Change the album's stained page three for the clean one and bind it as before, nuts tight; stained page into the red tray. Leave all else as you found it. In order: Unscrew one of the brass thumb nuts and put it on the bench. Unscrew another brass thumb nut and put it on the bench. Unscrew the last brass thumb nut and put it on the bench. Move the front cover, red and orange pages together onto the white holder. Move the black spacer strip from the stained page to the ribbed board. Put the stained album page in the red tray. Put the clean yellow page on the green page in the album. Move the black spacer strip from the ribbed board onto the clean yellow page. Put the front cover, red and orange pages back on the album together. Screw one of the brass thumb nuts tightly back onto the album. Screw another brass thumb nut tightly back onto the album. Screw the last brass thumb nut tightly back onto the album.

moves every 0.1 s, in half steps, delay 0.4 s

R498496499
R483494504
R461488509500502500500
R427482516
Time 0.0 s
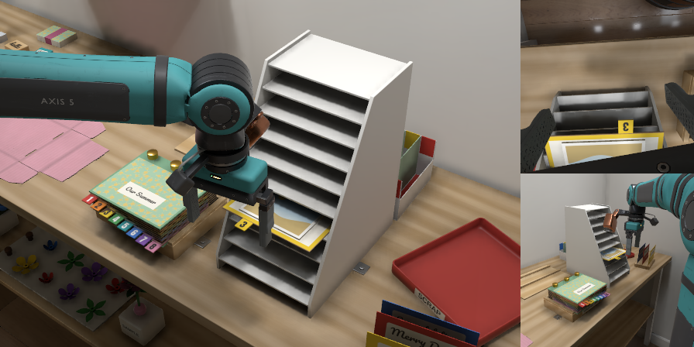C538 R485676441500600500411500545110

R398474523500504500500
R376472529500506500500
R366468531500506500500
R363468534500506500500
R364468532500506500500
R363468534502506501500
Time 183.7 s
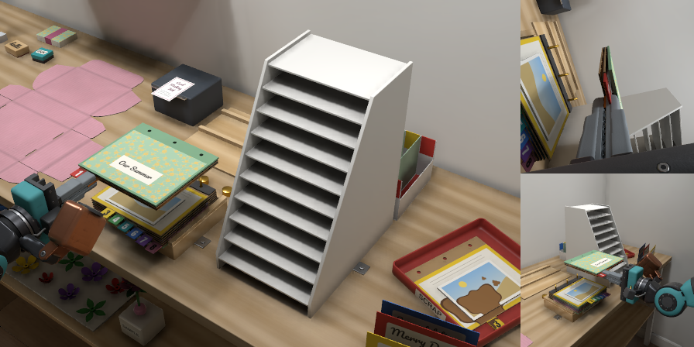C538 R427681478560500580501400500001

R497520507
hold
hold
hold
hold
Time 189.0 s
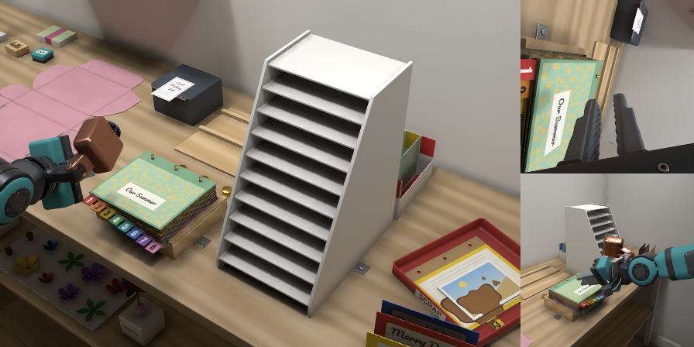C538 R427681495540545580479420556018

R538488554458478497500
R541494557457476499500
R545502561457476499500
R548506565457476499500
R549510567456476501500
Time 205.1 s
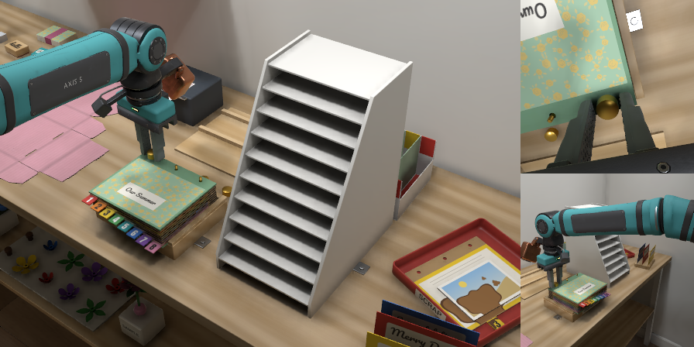C538 R445699519501600500411501546026

R500498500500348500500
R501498498500348500500
R499498497499348502500
R499498497499348502500
R498498499499348502500
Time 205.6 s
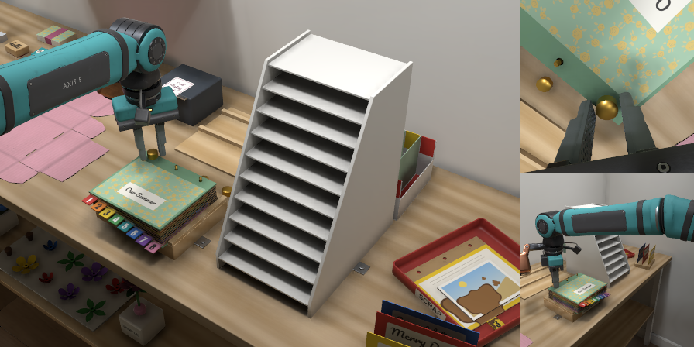C538 R445699519501600500410501455026

R498498499500348500500
R498496499500398500500
R499496497500488500500
R499496497498574499474
R501498498498628499500
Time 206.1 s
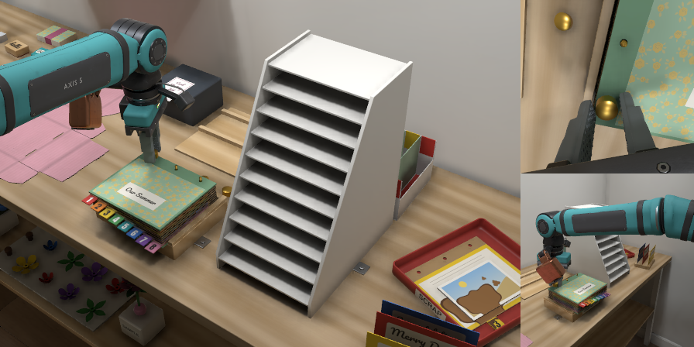C538 R445700519500600500504500400026

R500498500500646500500
R500498500501652498500
R498498499501652498500
R499498497501652498500
R499498497501652498500
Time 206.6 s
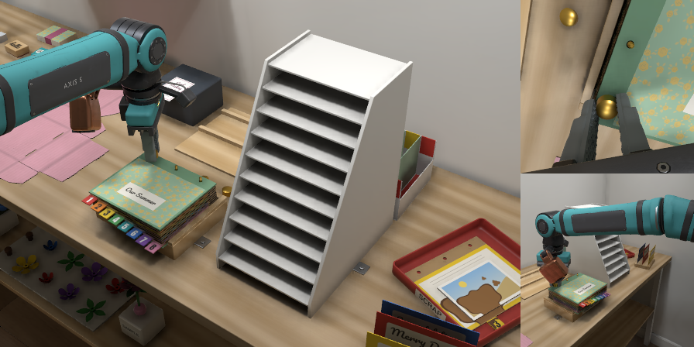C538 R445699519500600500473500404020

R499498497500652500500
R499498497501652498500
R499498497501652498500
R499498497501652498500
R499498497501652498500
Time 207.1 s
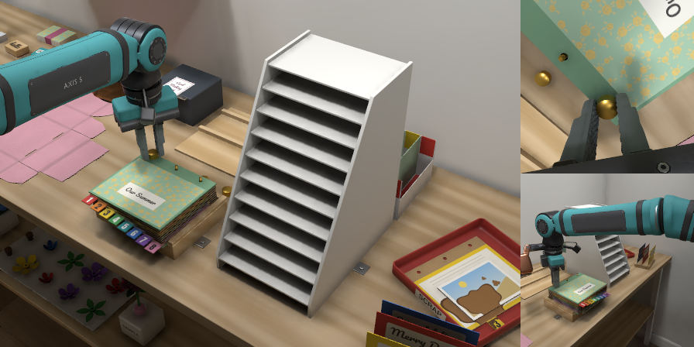C538 R445699519500600500406500466020

R499498497501652498500
R499498497501652498500
R498498499500652500500
R498498499498652499500
R498498499498652499500
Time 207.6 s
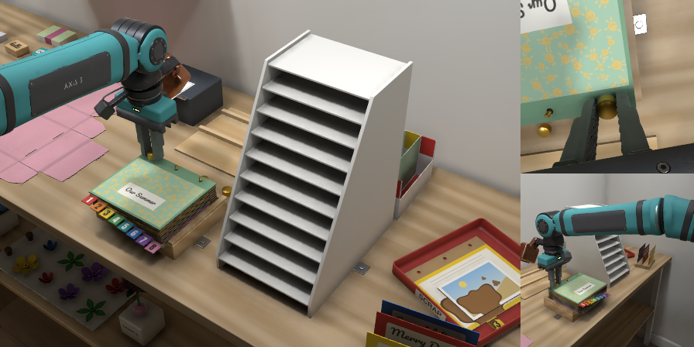C538 R445699519500600500430500572020

R498498499498652499500
R498498499500652500500
R498498499500652500500
R498498499500652500500
R498498499500652500500
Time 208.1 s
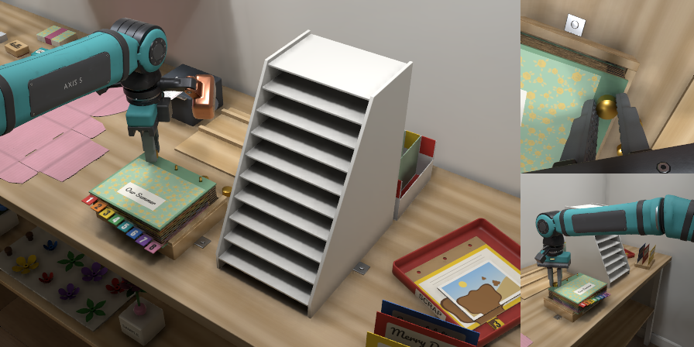C538 R445700519500600500527500596020

R498498499500652500500
R498498499500652500500
R498498499500628500500
R498498499500582500500
hold
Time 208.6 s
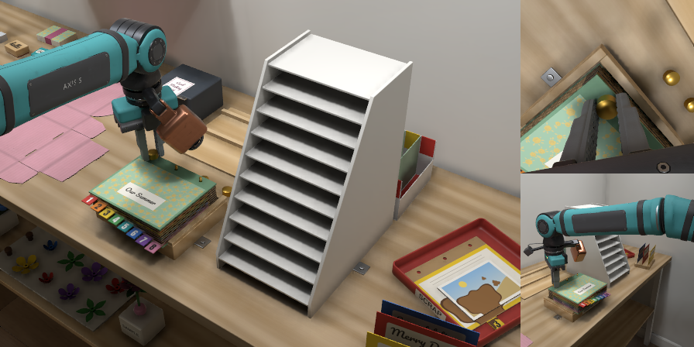C538 R445700519500600500594499535020

R500498500500512500500
hold
hold
hold
R499498497500454500510
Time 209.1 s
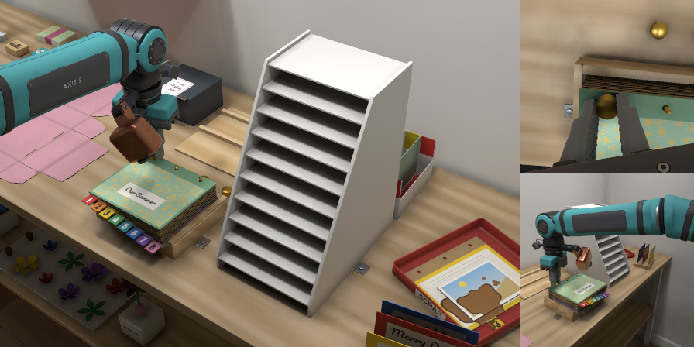C538 R445700519500600500595500469020

R499498497500406500507
R499498497500366500500
R499498497500352500500
R498496499500350500500
R498496499500348500500
R498496499500348500500
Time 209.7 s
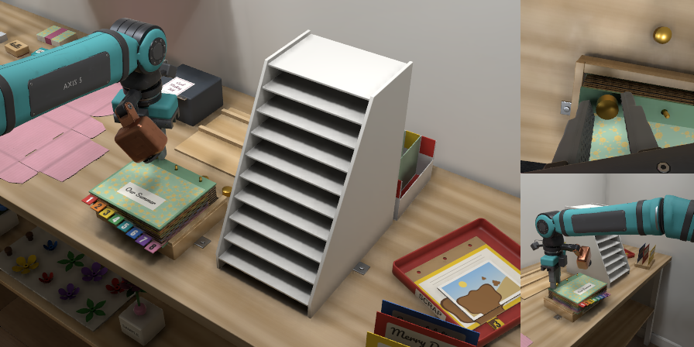C538 R445700519500600500600500495027

R499498497500348500500
R499498497500348500500
R499498497500348500500
R498498499502348501500
R498498499502348501500
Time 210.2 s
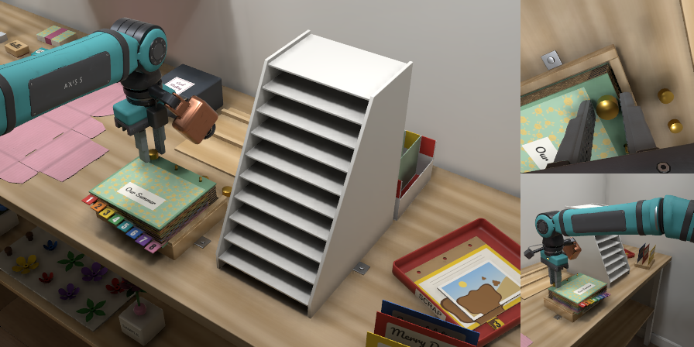C538 R445700519500600500563500577027

R501496498502348501500
R501496498500348500500
R501496498500348500500
R498498499500348500500
R498498499500348500500
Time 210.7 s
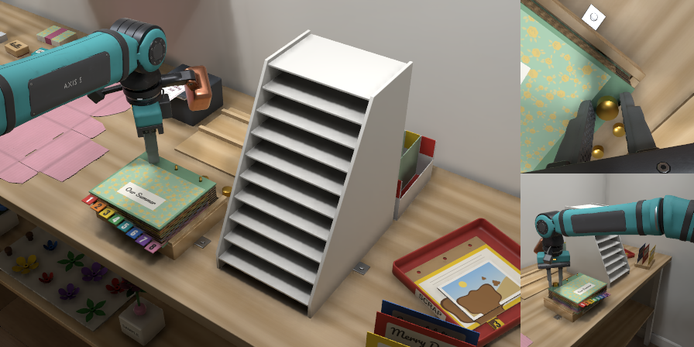C538 R445700519500600500455500589027

R499498497499348502500
R499498497499348502500
R499498497499348502500
R498498499499348502500
R498496499500348500500
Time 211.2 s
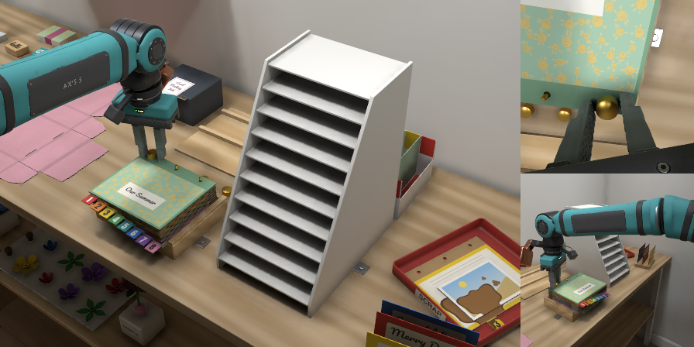C538 R445700519501600500401501517027

R500496500500348500500
R501496498500348500500
R501498498499348502500
R499498497499364502500
R498498499500442500500
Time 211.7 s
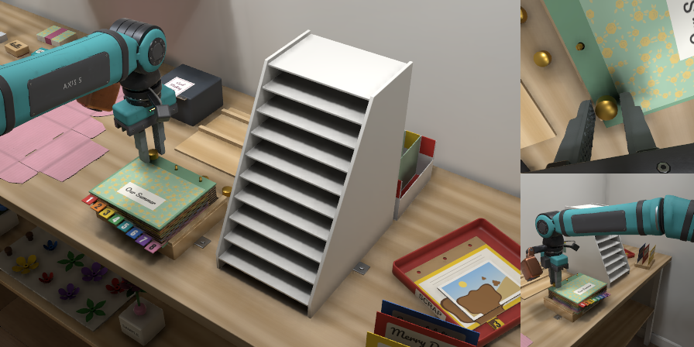C538 R445700519500600500436500423027

R498498499500532500474
R498496499500606500500
R499498497500640500500
R499498497500650500500
R499498497500652500500
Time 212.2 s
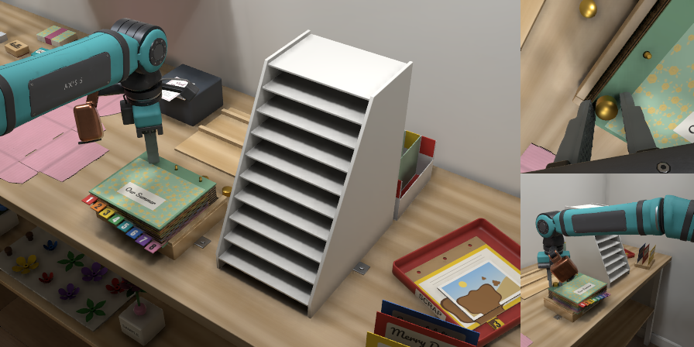C538 R445700519500600500525500403027

R499498497500652500500
R499498497500652500500
R499498497500652500500
R499498497500652500500
R499498497500652500500
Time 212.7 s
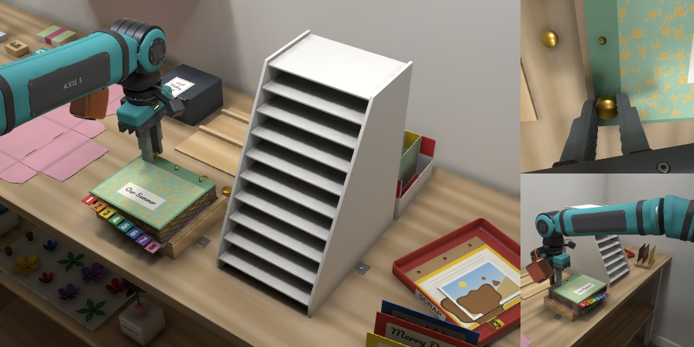C538 R445700519500600500444500417020

R499498497500652500500
R499498497500652500500
R499498497500652500500
R499498497500652500500
R499498497500652500500
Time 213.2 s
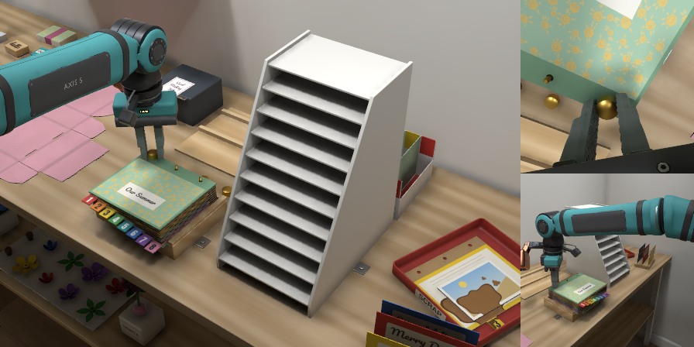C538 R445700519500600500400500507020

R499498497500652500500
R498498499500652500500
R498498499498652499500
R498498499498652499500
R498498499500652500500
